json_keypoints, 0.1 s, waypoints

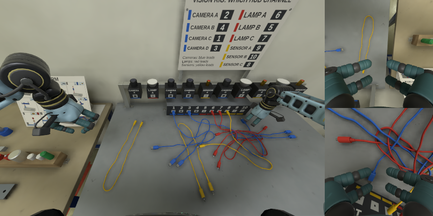R 511 -522 46, 0 -1 -100, -58 82 0, 25, tips 19 -21 109, 19 21 109, -19 20 110, -19 -21 109. L 345 286 236, -1 0 -100, 0 100 0, 25, tips 19 21 109, 19 -21 109, -19 -21 109, -19 21 109. Base. Head 0 47. Camera 133 -1 574, 68 0 -73, 0 -100 0
{"right": {"points": [511.9, -521.1, 166.5, 524.3, -540.3, 46.5, 498.2, -503.3, 46.4], "thumb": [18.5, -20.8, 108.9], "index": [18.6, 20.6, 109.2], "middle": [-18.6, 20.5, 109.5], "ring": [-18.6, -20.8, 109.4]}, "left": {"points": [346.3, 286.5, 356.4, 345.5, 309.1, 236.4, 345.4, 263.8, 236.4], "thumb": [18.6, 20.9, 108.6], "index": [18.6, -20.6, 108.8], "middle": [-18.6, -20.6, 108.8], "ring": [-18.6, 20.5, 109.2]}, "base": [0.0, 0.0, 0.000], "head": [0.000, 0.815]}

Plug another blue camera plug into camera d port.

{"right": {"points": [517.2, -526.2, 146.6, 524.6, -547.7, 26.6, 507.9, -505.4, 26.6], "thumb": [18.5, -21.1, 108.8], "index": [18.6, 20.1, 109.2], "middle": [-18.6, 20.7, 109.2], "ring": [-18.6, -20.9, 109.0]}, "left": {"points": [346.5, 287.1, 356.8, 345.8, 309.4, 236.8, 345.6, 264.4, 236.8], "thumb": [18.6, 21.0, 108.7], "index": [18.6, -20.6, 108.6], "middle": [-18.6, -20.6, 108.6], "ring": [-18.6, 20.5, 108.6]}, "base": [0.4, 0.0, 0.001], "head": [0.005, 0.814]}
